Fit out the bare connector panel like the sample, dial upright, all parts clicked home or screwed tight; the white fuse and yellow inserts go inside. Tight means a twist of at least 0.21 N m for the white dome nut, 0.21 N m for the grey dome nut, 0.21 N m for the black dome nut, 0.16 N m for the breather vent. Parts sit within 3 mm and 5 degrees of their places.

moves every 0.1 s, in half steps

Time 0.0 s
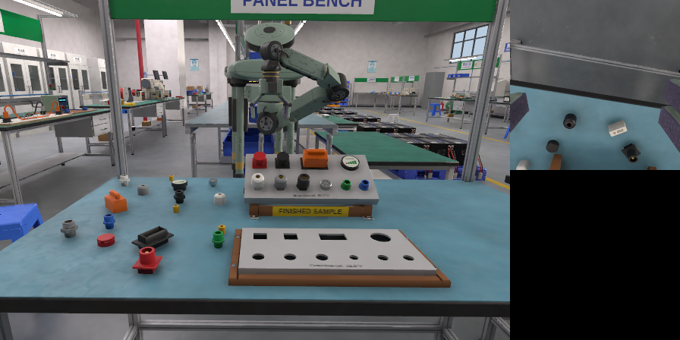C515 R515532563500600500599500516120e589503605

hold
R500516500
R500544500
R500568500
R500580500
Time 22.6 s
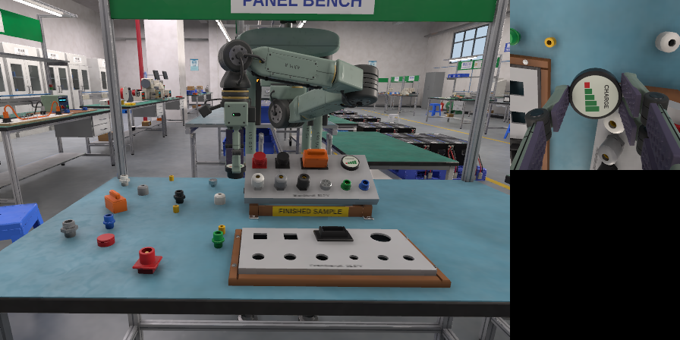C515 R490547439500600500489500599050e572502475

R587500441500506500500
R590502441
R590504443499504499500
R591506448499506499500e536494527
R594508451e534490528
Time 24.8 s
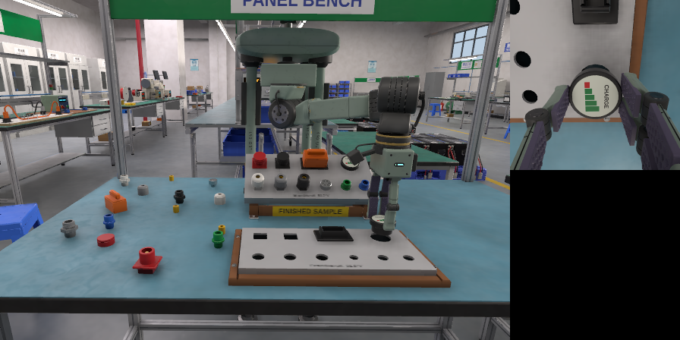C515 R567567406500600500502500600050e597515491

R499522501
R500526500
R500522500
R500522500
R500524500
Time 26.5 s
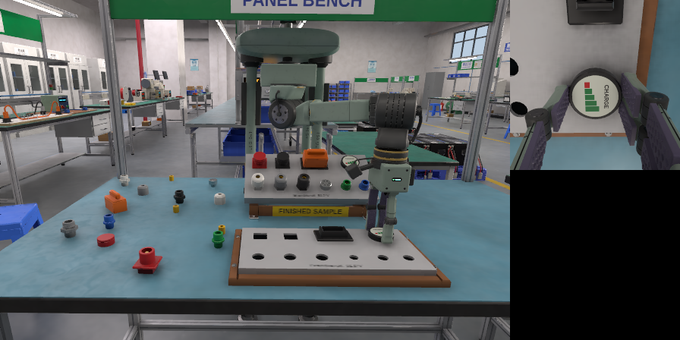C515 R567574406500600500502500600050e598518491

R500496500500500500511
hold
hold
hold
hold
hold
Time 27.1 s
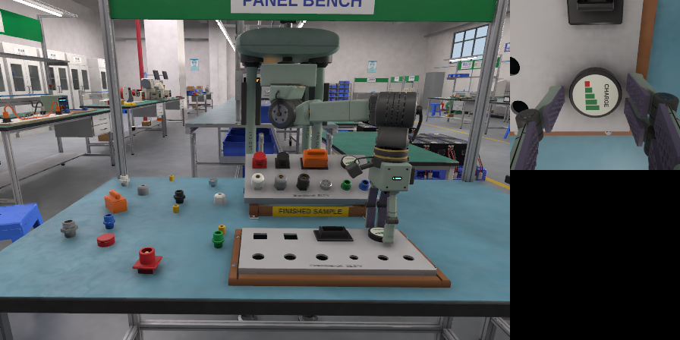C515 R567574406500600500502500600061e598518491

R496480501500500500480
R484460504
R453454511
R423462517
R405470521
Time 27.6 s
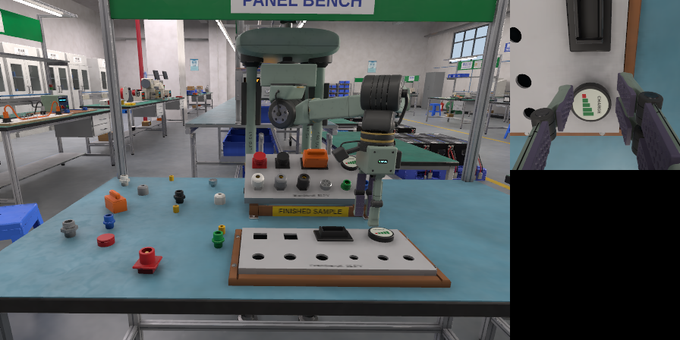C515 R558565408500600499502501600041e596513490

R397476525
R397482528
R399488529
R399490532
R398490535
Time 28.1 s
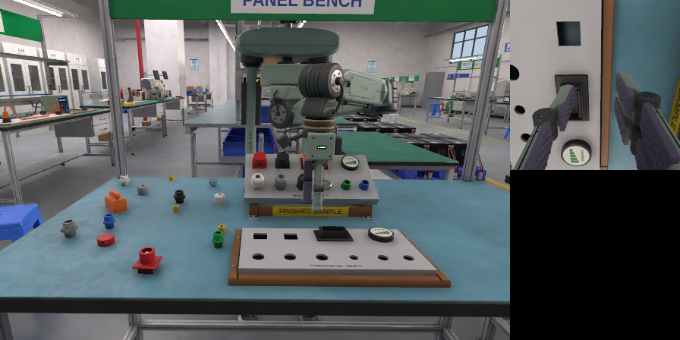C515 R530560415501600499502501600041e588509484

R397490536
R398492538
R400494539
R402494542e453500470
R404496544e451500472
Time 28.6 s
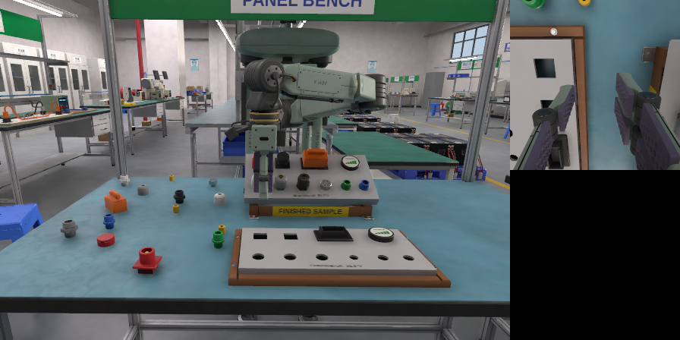C515 R502558426501600499502501600041e577507476

R402498545
R402498548
R402498551
R406498552
R408500554
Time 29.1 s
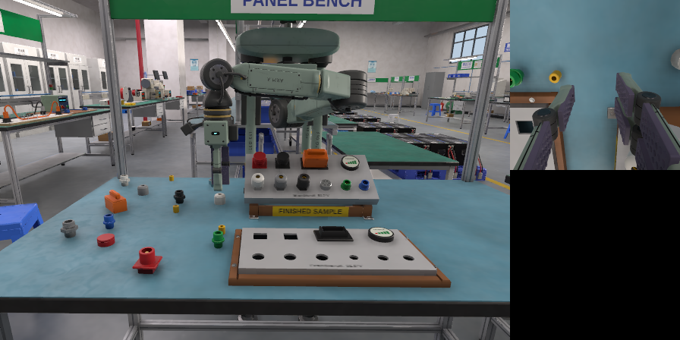C515 R476558439501600500502500600041e560505469

R408500556
R409500558
R412500558
R412502561
R412502564
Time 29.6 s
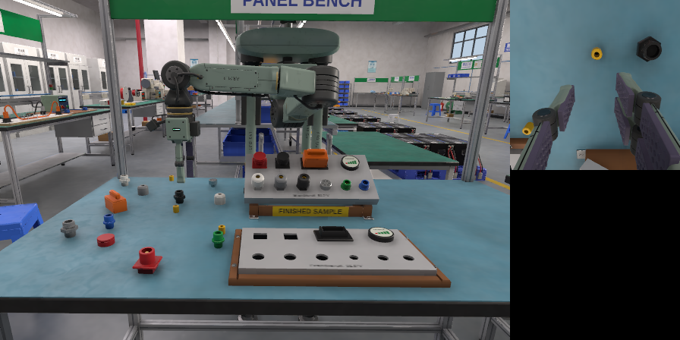C515 R451558455501600500502500600041e540502465

R414502564
R417504567
R419504568
R419504568
R418506571
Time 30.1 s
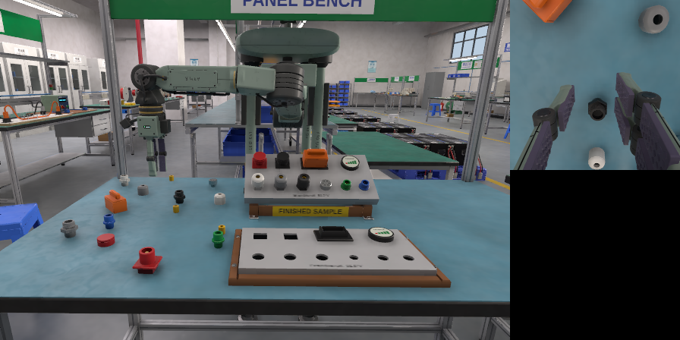C515 R427559473501600500502500600041e517501466

R423508573
R423508575
R427508574
R425510578
R427512577
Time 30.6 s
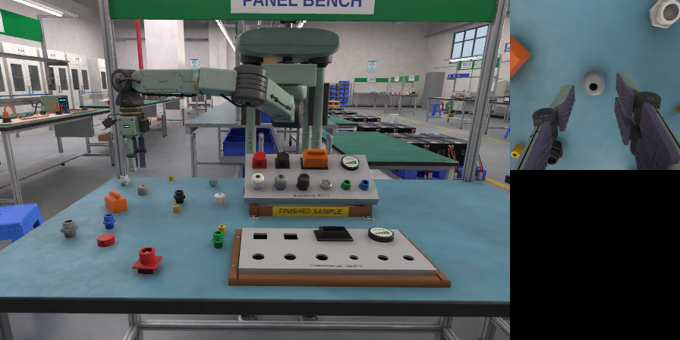C515 R406561493501600500502500600041e494502473

R428516578
R438520572
R447520563
R463520543
R482518522
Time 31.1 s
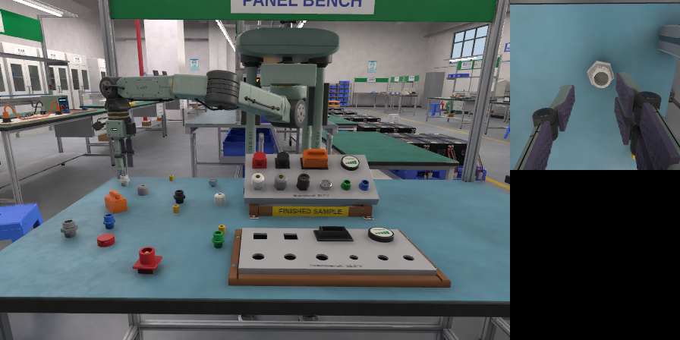C515 R391566510501600500502500600041e476505483

R494512508
hold
hold
hold
R499516501
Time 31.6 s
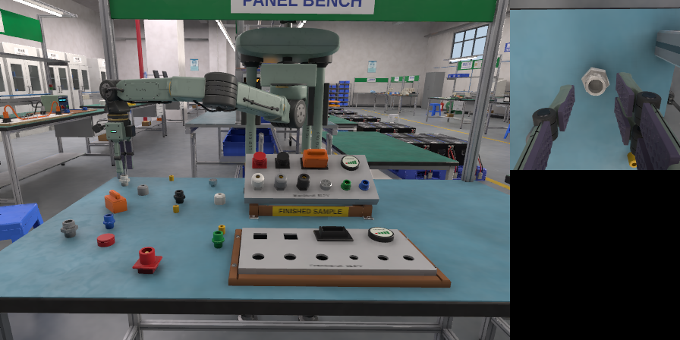C515 R390568512500600500502500600041e475506483

R499530501
R500534500
R500528500
hold
R500504500
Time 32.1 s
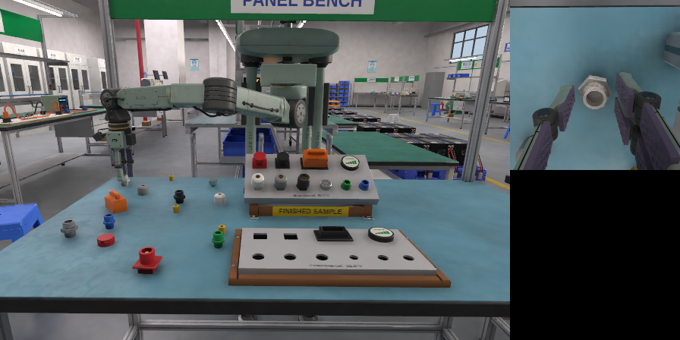C515 R389575512500600500502500600041e475509483

hold
R500500500500500500460
hold
hold
hold
hold
